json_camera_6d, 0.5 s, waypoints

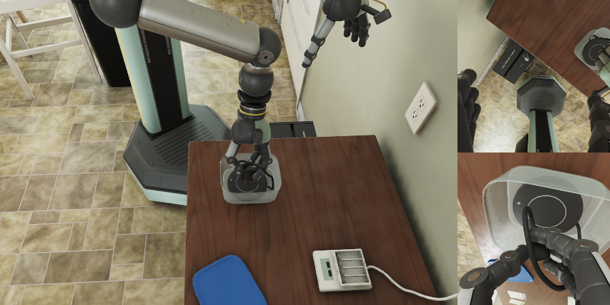R 43 43 874, -7 87 49, 95 -9 29, 19, tips 0 -13 143, 23 2 142, 0 24 149, -23 18 147. L 230 -233 781, 0 60 80, -81 47 -35, 126, tips 0 76 145, 23 -74 147, 0 -74 147, -23 -74 147. Camera 813, 0 -60 -80
{"right": {"position": [0.043, 0.043, 0.874], "rotation": [-0.295, -0.486, 0.823, 0.953, -0.086, 0.290], "gripper": 0.019, "thumb": [0.000, -0.013, 0.143], "index": [0.023, 0.002, 0.142], "middle": [0.000, 0.024, 0.149], "ring": [-0.023, 0.018, 0.147]}, "left": {"position": [0.230, -0.233, 0.781], "rotation": [0.587, 0.650, -0.482, -0.809, 0.473, -0.349], "gripper": 0.126, "thumb": [0.000, 0.076, 0.145], "index": [0.023, -0.074, 0.147], "middle": [0.000, -0.074, 0.147], "ring": [-0.023, -0.074, 0.147]}}

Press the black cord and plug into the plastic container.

{"right": {"position": [0.033, 0.047, 0.906], "rotation": [-0.281, -0.598, 0.750, 0.956, -0.108, 0.272], "gripper": 0.005, "thumb": [0.000, 0.002, 0.136], "index": [0.023, 0.004, 0.143], "middle": [0.000, 0.004, 0.143], "ring": [-0.023, 0.005, 0.142]}, "left": {"position": [0.231, -0.233, 0.782], "rotation": [0.587, 0.649, -0.483, -0.809, 0.473, -0.349], "gripper": 0.126, "thumb": [0.000, 0.076, 0.145], "index": [0.023, -0.074, 0.147], "middle": [0.000, -0.074, 0.147], "ring": [-0.023, -0.074, 0.147]}}
